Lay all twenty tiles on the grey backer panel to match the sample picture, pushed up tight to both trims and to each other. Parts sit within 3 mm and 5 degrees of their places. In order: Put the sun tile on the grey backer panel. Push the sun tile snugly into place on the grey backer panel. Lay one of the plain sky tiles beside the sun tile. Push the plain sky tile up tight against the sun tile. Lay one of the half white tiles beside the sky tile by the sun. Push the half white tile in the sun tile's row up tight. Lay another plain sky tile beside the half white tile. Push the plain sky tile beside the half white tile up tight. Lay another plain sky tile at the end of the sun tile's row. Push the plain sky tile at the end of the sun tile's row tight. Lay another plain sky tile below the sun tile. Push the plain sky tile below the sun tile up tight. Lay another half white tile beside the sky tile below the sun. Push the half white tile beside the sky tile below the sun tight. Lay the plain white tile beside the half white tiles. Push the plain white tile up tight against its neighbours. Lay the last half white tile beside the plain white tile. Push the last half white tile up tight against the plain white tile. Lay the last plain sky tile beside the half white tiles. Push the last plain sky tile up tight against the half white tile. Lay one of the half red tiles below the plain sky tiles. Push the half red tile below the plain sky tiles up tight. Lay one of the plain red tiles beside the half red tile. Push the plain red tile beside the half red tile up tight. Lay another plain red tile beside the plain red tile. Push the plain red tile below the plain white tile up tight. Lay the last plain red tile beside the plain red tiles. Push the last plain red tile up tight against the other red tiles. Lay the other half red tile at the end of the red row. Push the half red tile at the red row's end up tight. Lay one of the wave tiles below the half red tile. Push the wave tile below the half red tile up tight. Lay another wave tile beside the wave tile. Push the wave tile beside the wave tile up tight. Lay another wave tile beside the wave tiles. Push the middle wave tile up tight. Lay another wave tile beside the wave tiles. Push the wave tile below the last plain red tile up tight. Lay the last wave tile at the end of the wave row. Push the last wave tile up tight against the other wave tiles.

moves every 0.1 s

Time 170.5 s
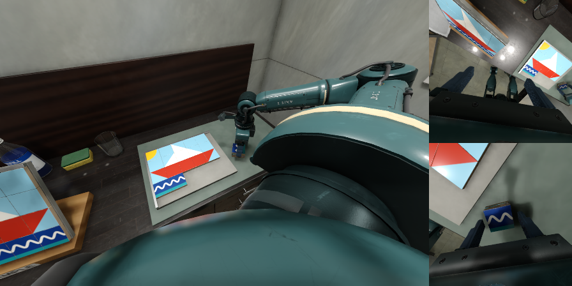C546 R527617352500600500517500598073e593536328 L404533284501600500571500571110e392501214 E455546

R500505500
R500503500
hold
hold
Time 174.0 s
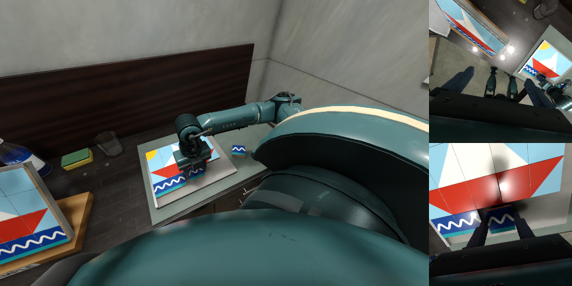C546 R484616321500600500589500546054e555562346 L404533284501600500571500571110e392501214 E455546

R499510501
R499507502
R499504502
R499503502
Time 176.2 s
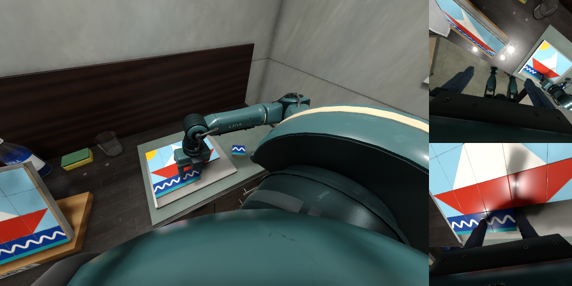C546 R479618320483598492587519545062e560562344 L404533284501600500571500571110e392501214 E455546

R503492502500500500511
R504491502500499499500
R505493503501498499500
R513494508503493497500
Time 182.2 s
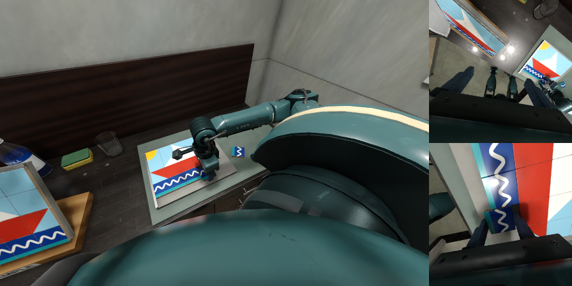C546 R494619323501600503454498589054e565558344 L404533284501600500571500571110e392501214 E455546

R498503499
R498501499500500500510
R498500499500500500507
hold
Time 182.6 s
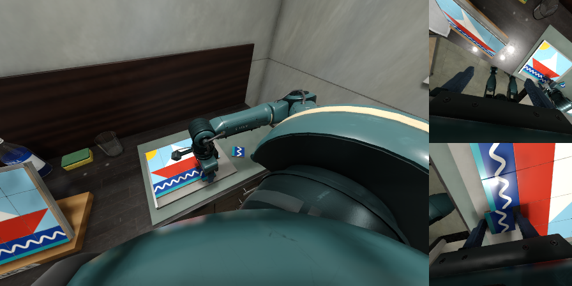C546 R493620323502600503454499589064e564559344 L404533284501600500571500571110e392501214 E455546

R499500500
R500500500501500501500
R501498501505500504500
R501496501509500507500
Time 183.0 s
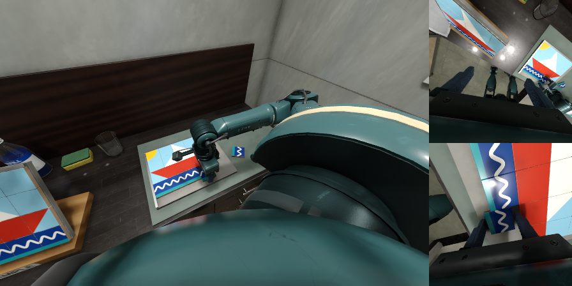C546 R493619323497600508454492588061e565559344 L404533284501600500571500571110e392501214 E455546

R499495502510500507500
R497496504508500505500
R495499506505500503500
R495500508
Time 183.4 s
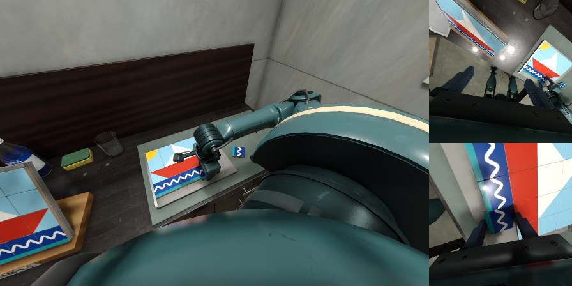C546 R492618324491598518455480587062e566558343 L404533284501600500571500571110e392501214 E455546

R495500508
R496500505
R498500502
R499500502500500500500
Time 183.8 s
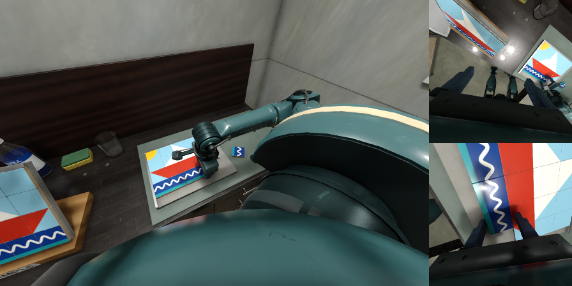C546 R491618326491598517455480587062e566558343 L404533284500600500571500571110e392501214 E455546

hold
hold
R500496500
R501492498500500500510
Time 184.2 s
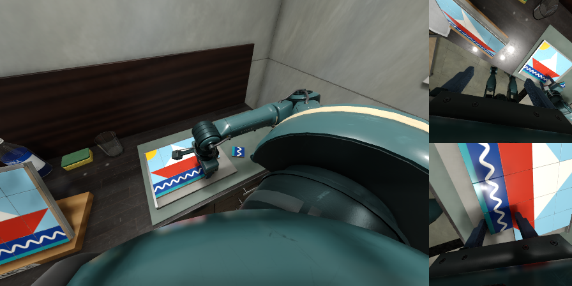C546 R491617326491598517455481587062e566558343 L404533284501600500571500571110e392501214 E455546

R501493498
R501497499499500499500
R502498500497501498500
R505498501494502498500
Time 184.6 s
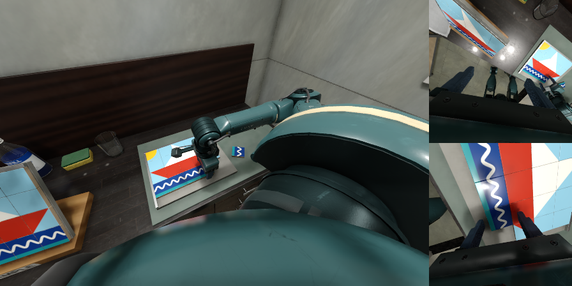C546 R492615326493599514455485588072e566557344 L404533284501600500571500571110e392501214 E455546

R513498507493505498500
R522498514492510497500
R532499522492515497500
R540500529493519498500
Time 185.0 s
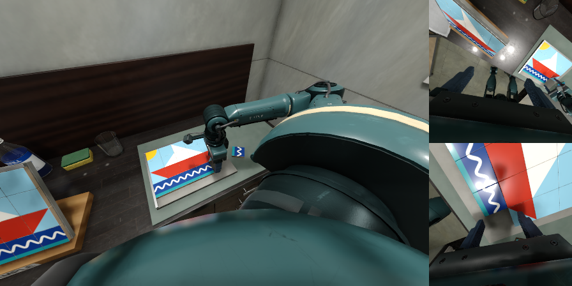C546 R503615333499600503472497596072e575551340 L404533284501600500571500571110e392501214 E455546

R545501534496522499500
R546501534498523499500
R541501531499520499500
R535502527500517500500
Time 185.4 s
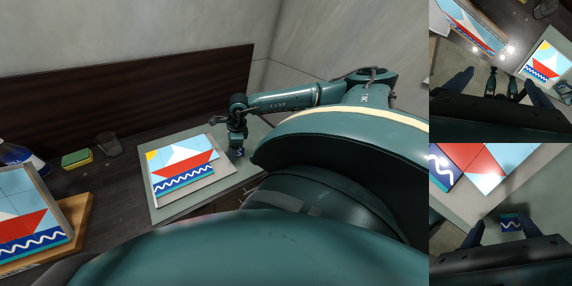C546 R521615348500600500504500600072e590539331 L404533284501600500571500571110e392501214 E455546

R524502519501512500500
R515501511500507500500
R507501505500503500500
hold
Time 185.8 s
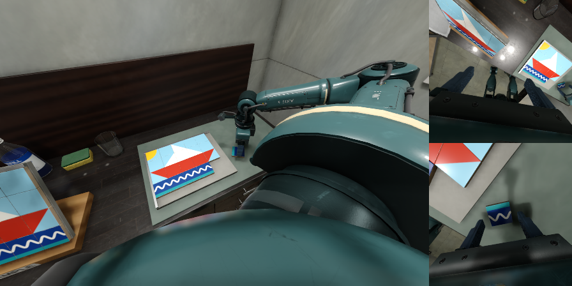C546 R527616352500600500514500599072e594535328 L404533284501600500571500571110e392501214 E455546

hold
hold
hold
R499505500
R499511500
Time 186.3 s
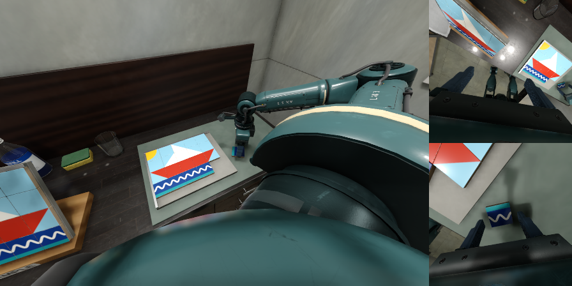C546 R527616352500600500513500599072e593536328 L404533284501600500571500571110e392501214 E455546

R500513500
R501511500
R500509499
R499507500
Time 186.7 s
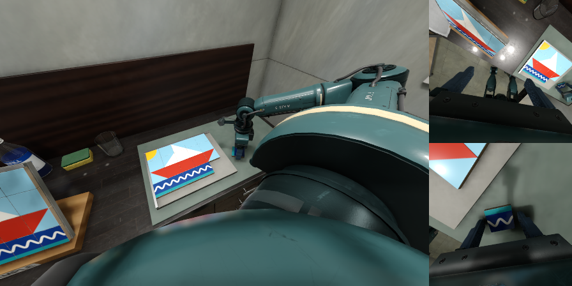C546 R527621352500600500513500599072e592537329 L404533284501600500571500571110e392501214 E455546

R500505500
R501503500
hold
R500500500
R500500500500500500473
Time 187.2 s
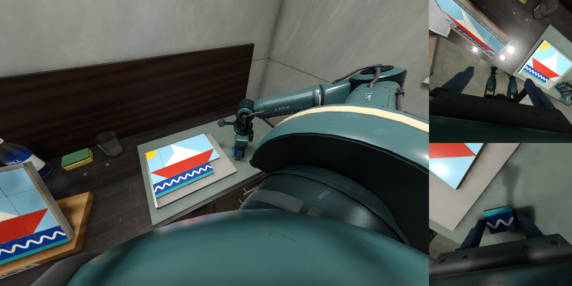C546 R527623352500600500513500599072e592538329 L404533284501600500571500571110e392501214 E455546

hold
hold
hold
hold
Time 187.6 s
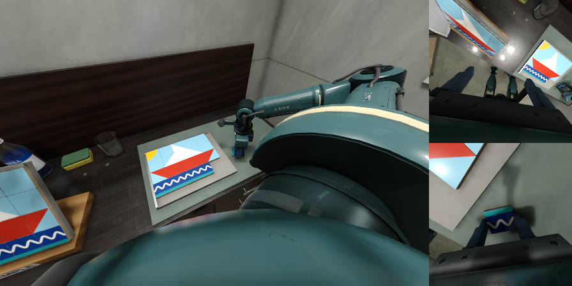C546 R527623352500600500513500599054e592538329 L404533284501600500571500571110e392501214 E455546

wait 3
R500498500
R499495500
R498491499500496500500
R497488497500489500500
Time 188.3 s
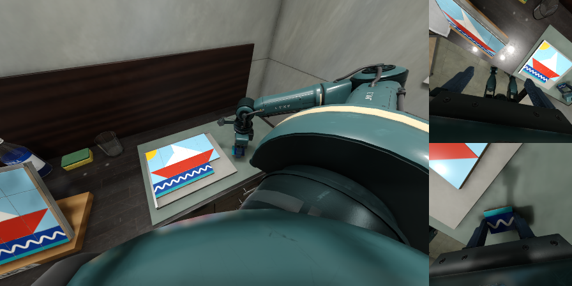C546 R527621352500600500511500599054e592537329 L404533284501600500571500571110e392501214 E455546

R494487494500480500500
R491487491500472499500
R489489490500465499500
R488491489499462499500
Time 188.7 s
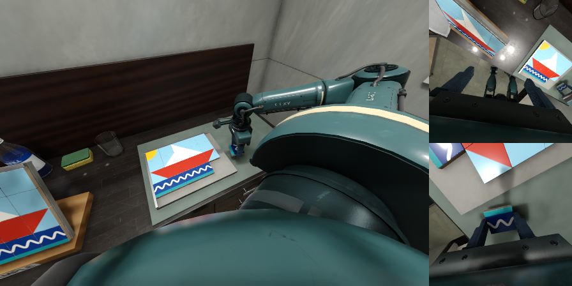C546 R523615349500600501470500595054e592537330 L404533284501600500571500571110e392501214 E455546

R488494488499461500500
R488497488500461500500
R488499488500461499500
R488500489500461499500
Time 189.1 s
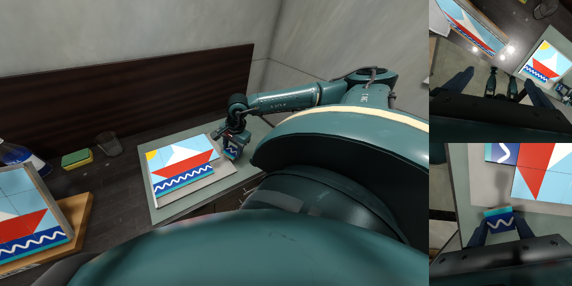C546 R518614343500600500421500562054e589540332 L404533284501600500571500571110e392501214 E455546

R488501489500461500500
R488501488499461500500
R487500488499460500500
R488500489500460500500
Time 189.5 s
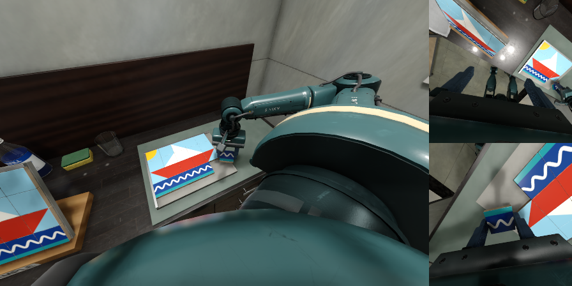C546 R513614338500600500400500506054e586544334 L404533284501600500571500571110e392501214 E455546

R489500490500464500500e490505507
R490501490500468499500e490505507
R493500493500477499500e493504505
R496500496500487500500
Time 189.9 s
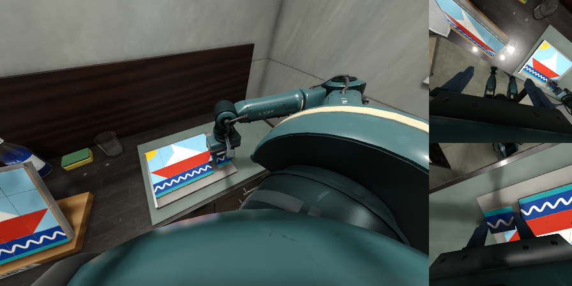C546 R509614334501600500409500459054e582546337 L404533284501600500571500571110e392501214 E455546

R498500498500494500500
R499500499500498500500
hold
hold
hold
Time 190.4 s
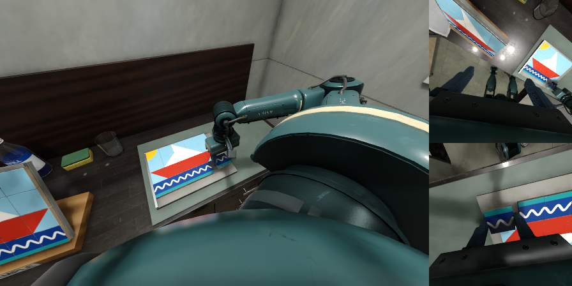C546 R508614333500600500411500454054e582547337 L404533284501600500571500571110e392501214 E455546

R500504500
R500509500
R500511500
R500510501
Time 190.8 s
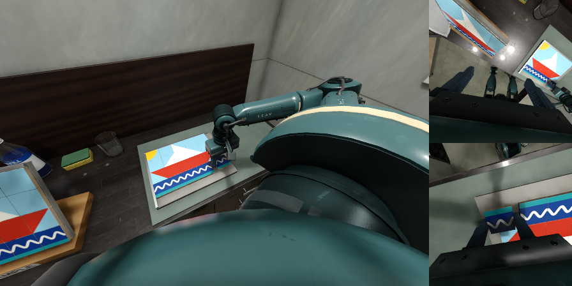C546 R508617333500600500411500454054e581547337 L404533284501600500571500571110e392501214 E455546

R499507502
R498504502
R499503502
R499502502500500500510
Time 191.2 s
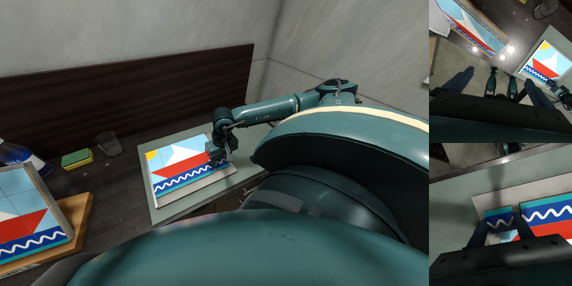C546 R507620334500600500411500454054e580548338 L404533284501600500571500571110e392501214 E455546

R500501501500500500507
hold
R500500500
R500499500500500501500
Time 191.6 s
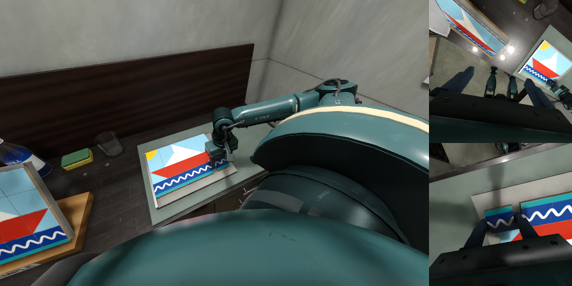C546 R507620335500600500411500454061e580549338 L404533284501600500571500571110e392501214 E455546

R500497500497500506500
R499495500494499511500
R497495500495499512500
R495497499496500510500
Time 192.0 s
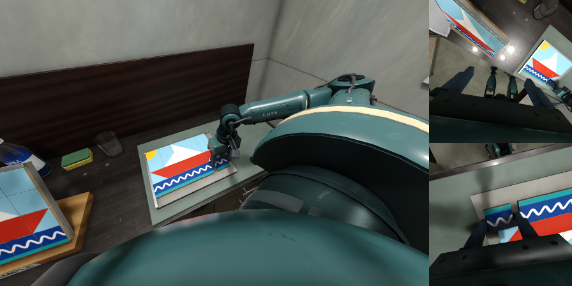C546 R507618335487599493412485454061e586544334 L404533284501600500571500571110e392501214 E455546

R492499497
R491500497499500501500
R491500497
R494500498
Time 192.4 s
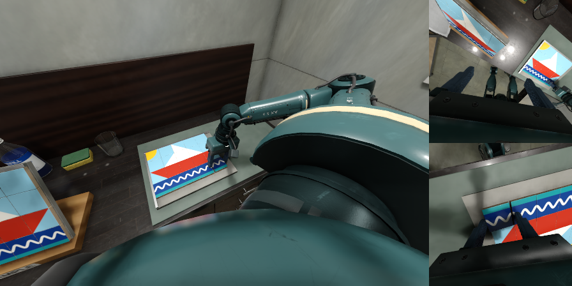C546 R504618333483598491413481455061e585545335 L404533284501600500571500571110e392501214 E455546

hold
hold
hold
R501495501
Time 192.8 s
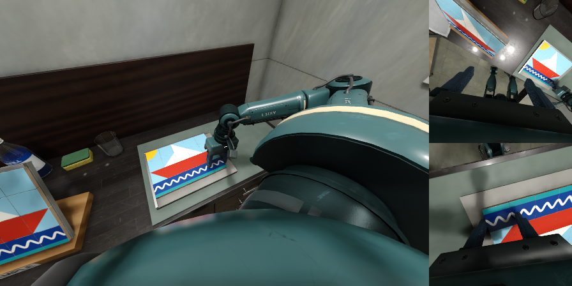C546 R503618333483598491413481455062e584545335 L404533284501600500571500571110e392501214 E455546

R504490502500500500540
R508487503500500499540
R514484505501500498540
R526476509502500496539
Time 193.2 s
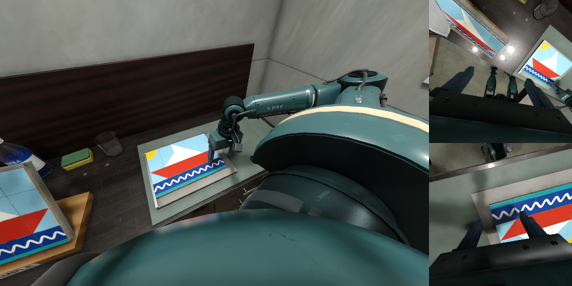C546 R508611335485599492413483454084e588542333 L404533284501600500571500571110e392501214 E455546

R536468512503500494500
R541465514504500492500
R540468513504500491500
R530477510503500493500
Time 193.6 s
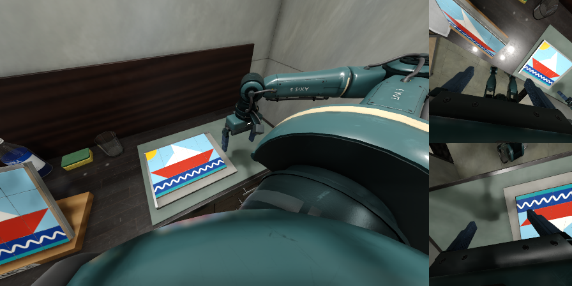C546 R525597341496600498411496454110e597531323 L404533284501600500571500571110e392501214 E455546

R518486507502500495500
R508494503501501497500
R502498501e500504500
hold
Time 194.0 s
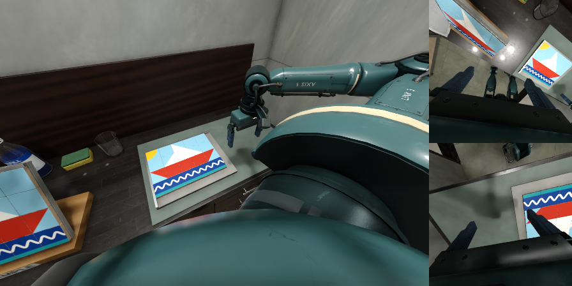C546 R528594342500600500411500454110e599530321 L404533284501600500571500571110e392501214 E455546

hold
hold
hold
hold
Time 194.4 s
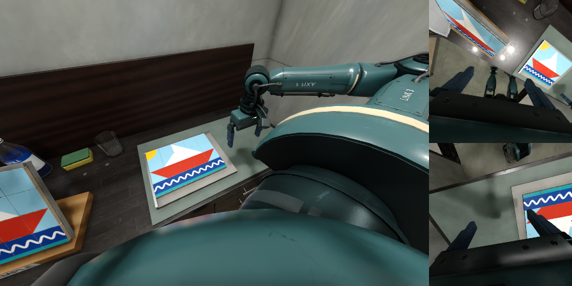C546 R528594342500600500411500454110e599530321 L404533284501600500571500571110e392501214 E455546

hold
hold
hold
hold
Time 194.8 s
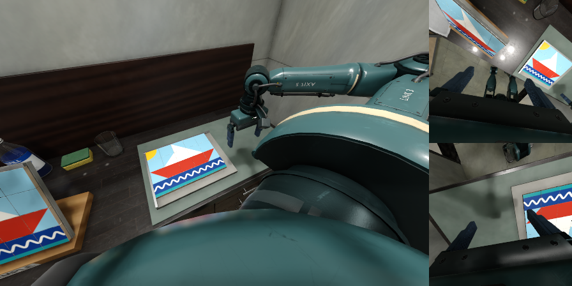C546 R528594342500600500411500454110e599530321 L404533284501600500571500571110e392501214 E455546

done
